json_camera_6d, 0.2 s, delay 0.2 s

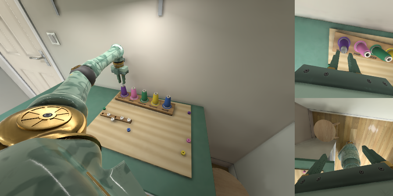R 446 331 111, 0 78 63, 3 63 -78, 110. L -187 -120 760, 0 77 64, 93 24 -29, 26. Base. Head 48 39. Camera 546, 0 -78 -63
{"right": {"position": [0.446, 0.331, 0.111], "rotation": [1.000, -0.016, 0.022, 0.028, 0.627, -0.779], "gripper": 0.110}, "left": {"position": [-0.187, -0.120, 0.760], "rotation": [0.377, -0.589, 0.714, 0.926, 0.239, -0.292], "gripper": 0.026}, "base": [0.000, 0.000, 0.000], "head": [0.839, 0.683]}

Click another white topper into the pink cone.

{"right": {"position": [0.446, 0.331, 0.110], "rotation": [1.000, -0.017, 0.022, 0.028, 0.627, -0.778], "gripper": 0.110}, "left": {"position": [-0.216, -0.072, 0.691], "rotation": [0.377, -0.586, 0.717, 0.926, 0.237, -0.294], "gripper": 0.026}, "base": [0.000, 0.000, 0.000], "head": [0.837, 0.684]}
